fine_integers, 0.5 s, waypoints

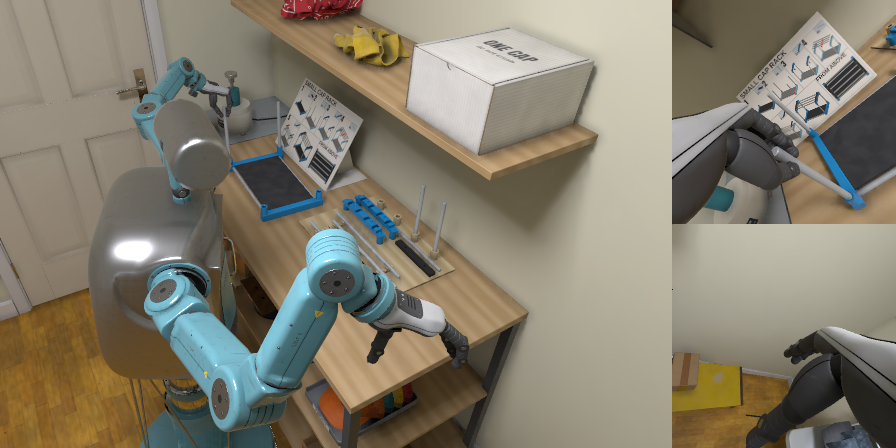R 438 -514 512, 9 -1 -100, 98 -17 9, 96, tips 15 -12 123, 21 106 124, 4 106 125. L 126 815 246, 12 5 -99, -92 -38 -13, 2, tips 15 -36 124, 24 -55 125, 6 -53 125. Base. Camera 234 -960 1122, 14 77 -62, 99 -15 4
43837,-51448,51217,23509,19827,898,9600,1503,-1201,12308,2121,10562,12425,404,10632,12533,12602,81481,24614,-25248,16808,-1038,232,1470,-3631,12350,2389,-5473,12547,572,-5253,12458,0,0,0

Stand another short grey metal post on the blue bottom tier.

43841,-51452,51213,23510,19827,899,9600,1500,-1198,12309,2123,10560,12426,403,10630,12534,12603,81475,23540,-25251,16814,-1033,0,1608,-5209,11763,2096,-4277,12049,564,-4813,12246,-25,4,3
